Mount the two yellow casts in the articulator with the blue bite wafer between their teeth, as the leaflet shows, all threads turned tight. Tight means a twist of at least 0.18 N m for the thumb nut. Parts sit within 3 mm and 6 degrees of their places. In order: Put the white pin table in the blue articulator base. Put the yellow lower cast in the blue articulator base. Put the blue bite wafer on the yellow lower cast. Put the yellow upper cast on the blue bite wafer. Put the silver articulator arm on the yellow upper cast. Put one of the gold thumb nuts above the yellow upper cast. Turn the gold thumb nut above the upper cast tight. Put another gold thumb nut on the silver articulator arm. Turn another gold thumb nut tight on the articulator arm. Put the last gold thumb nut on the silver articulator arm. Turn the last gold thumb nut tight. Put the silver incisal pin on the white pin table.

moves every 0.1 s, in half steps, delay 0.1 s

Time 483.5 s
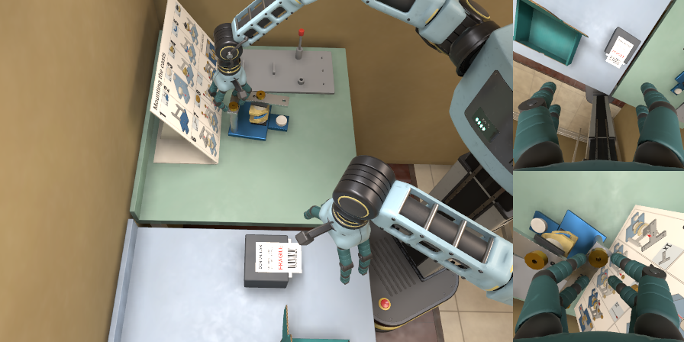C561 R485748441500600500411499455031t519476631i519524631m481523631r481476631e547646446 L539688317500600500456500590111t519566631i519434631m481434631r481566631e607644284

hold
R504498499502502501500t500509500i500495500m500495500r500504500
R506498500502506501500r500505500
R506498500500516500500t500504500m500495500
R506498500500524500500t500498500i500495500m500495500r500505500
R506498502500522500500i500500499m500496500r500505500
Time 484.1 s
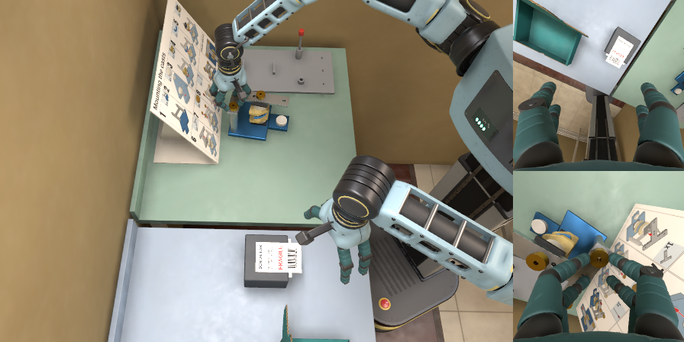C561 R486748441500600500409500458023t519482631i519521631m481519631r481480631e547646446 L539688317500600500456500590111t519566631i519434631m481434631r481566631e607644284

R506498500500514500500t500502499i500498499m500498499r500502499
R504498499t500507498i500492497m500493497r500507497
R504498499500502500500t500511497i500485495m500488495r500512495
Rt500511496i500483494m500487494r500513494
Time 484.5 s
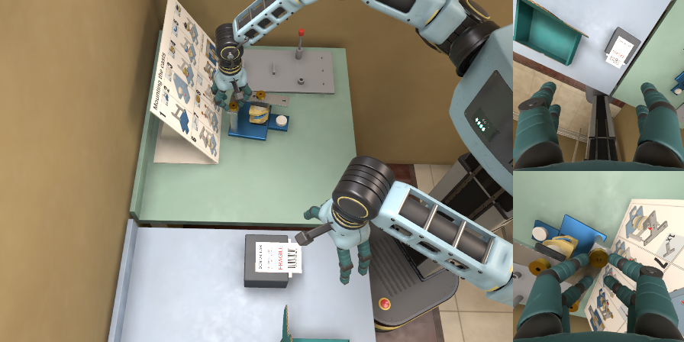C561 R486749441500600500405500468021t519482630i519519630m481514630r481486630e547645445 L538688317500600500456500590111t519566631i519434631m481434631r481566631e607644284

Rm500490496r500510496
Rt500511497i500483494r500505498
Rt500510497
hold
Rt500508498i500487496m500497499r500503499
R502496499500498500500t500503499i500496499m500499500r500501500
R502496499500496500500t500499500i500501500m500501500r500499500
